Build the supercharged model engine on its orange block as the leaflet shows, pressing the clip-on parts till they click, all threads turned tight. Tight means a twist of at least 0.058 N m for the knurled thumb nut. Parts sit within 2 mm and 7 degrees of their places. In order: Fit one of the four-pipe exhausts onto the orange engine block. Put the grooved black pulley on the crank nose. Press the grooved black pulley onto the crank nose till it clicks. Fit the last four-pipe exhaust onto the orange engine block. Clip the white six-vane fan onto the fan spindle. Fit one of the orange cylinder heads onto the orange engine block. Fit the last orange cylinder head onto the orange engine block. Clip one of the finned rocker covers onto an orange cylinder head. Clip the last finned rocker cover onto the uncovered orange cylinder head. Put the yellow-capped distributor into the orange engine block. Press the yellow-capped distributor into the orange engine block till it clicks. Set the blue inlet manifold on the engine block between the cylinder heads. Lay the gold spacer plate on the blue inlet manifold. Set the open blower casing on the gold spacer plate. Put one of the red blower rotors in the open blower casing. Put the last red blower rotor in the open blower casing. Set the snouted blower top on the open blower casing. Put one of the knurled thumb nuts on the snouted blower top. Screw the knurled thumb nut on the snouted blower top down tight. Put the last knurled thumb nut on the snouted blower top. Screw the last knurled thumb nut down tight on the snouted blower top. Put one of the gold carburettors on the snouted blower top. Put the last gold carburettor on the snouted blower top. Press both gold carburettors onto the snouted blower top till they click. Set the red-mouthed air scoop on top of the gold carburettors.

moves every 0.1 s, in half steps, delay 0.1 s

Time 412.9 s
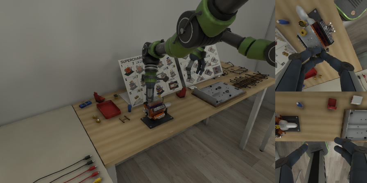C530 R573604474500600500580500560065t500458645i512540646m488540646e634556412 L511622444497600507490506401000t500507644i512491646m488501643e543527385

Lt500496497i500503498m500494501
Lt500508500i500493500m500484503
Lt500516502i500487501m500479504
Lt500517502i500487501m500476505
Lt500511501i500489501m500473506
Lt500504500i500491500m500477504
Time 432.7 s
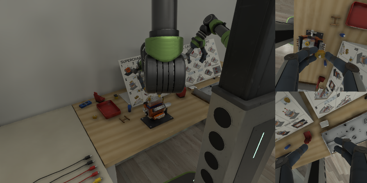C530 R589604524500600500598500518065t500458645i512540646m488540646e615555442 L509612455500600498441502581017t500517644i512484646m488482646e513549356

L549546481502512499500
L524540490
hold
hold
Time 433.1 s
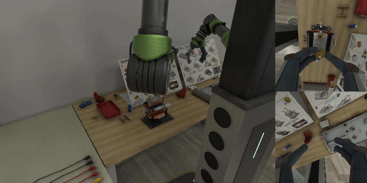C530 R589603524500600500598500518065t500458645i512540646m488540646e615556442 L519617452500600500448500586017t500517644i512484646m488482646e505548355

L502504499
hold
hold
L499502496499500498500
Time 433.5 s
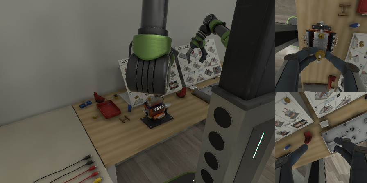C530 R589604524500600500598500518065t500458645i512540646m488540646e615556442 L520619452500600500449500586017t500517644i512484646m488482646e505548355

L499502496497500495500
L500504494
L499506496497498497500
L501508496
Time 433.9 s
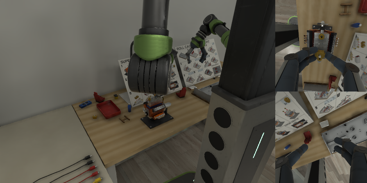C530 R589604524500600500598500518065t500458645i512540646m488540646e615556442 L520619451502600499449502586017t500517644i512484646m488482646e506548355

L501508498
L500506500500500500500
hold
L498502499
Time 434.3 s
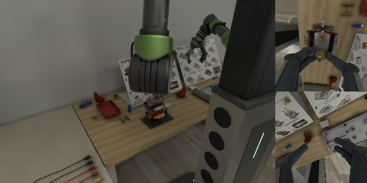C530 R589604524500600500598500518065t500458645i512540646m488540646e615556442 L520621451503600498448503585017t500517644i512484646m488482646e506548355

L499500498
L499500496
L500500494
L501502496
